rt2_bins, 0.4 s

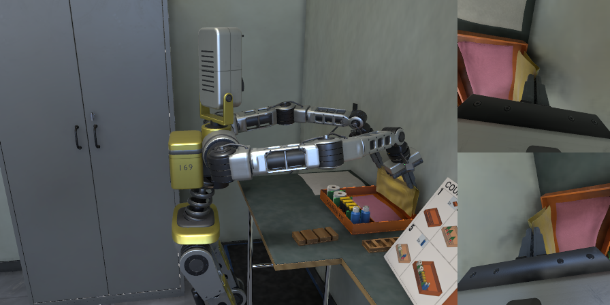R 703 -120 154, 49 11 -86, -87 -4 -50, 2. L 693 92 151, 49 -7 -87, 87 5 49, 2. Base. Camera -30 -1273 674, 8 95 -31, 100 -9 -1

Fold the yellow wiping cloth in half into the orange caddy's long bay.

0 129 128 127 128 128 129 253 129 128 127 128 126 128 253 128 128 128
